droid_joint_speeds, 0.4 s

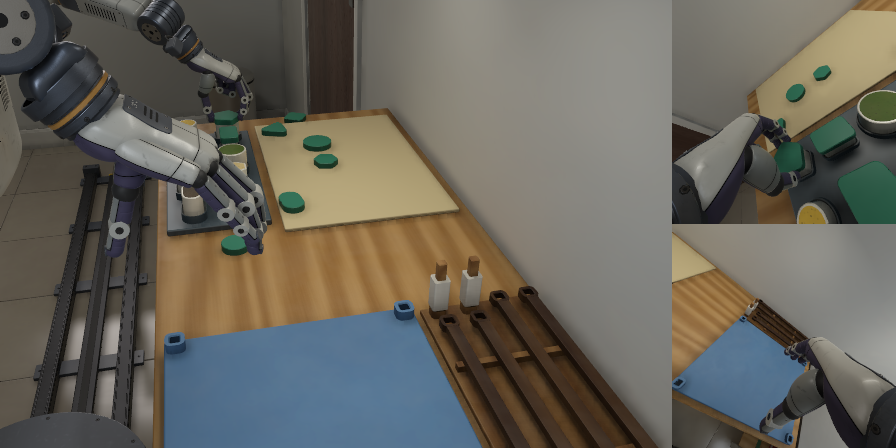R joints 54 116 -37 131 -81 61 -154, 371 -414 273, 0 0 -100, 100 0 0, 96, tips 15 -12 123, 21 106 124, 4 106 125, -13 107 122, -28 104 102. L joints 75 93 -90 124 56 -47 46, 452 399 71, 1 -2 -100, -100 -2 -1, 43, tips 16 -17 124, 25 -75 125, 6 -75 125, -10 -43 56, -22 -42 51. Torso joints 618. Base. Camera 397 -931 582, 18 84 -51, 98 -21 -1

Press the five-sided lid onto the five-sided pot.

[-0.02, -0.02, 0.03, -0.01, -0.01, 0.02, 0.02, 0.00, 0.000, 0.000, 0.000, 0.000, 0.000, 0.000, 0.000, 0.000, 0.000, 0.000, 0.000, 0.000, 0.000, 0.000, 0.000, -0.05, -0.03, -0.04, -0.04, -0.08, 0.07, 0.05, 0.71, 0.000, 0.000, 0.000, 0.000, 0.000, 0.000, 0.000, 0.000, 0.000, 0.000, 0.000, 0.000, 0.000, 0.000, 0.000, -0.001, 0.000, 0.000, 0.000]
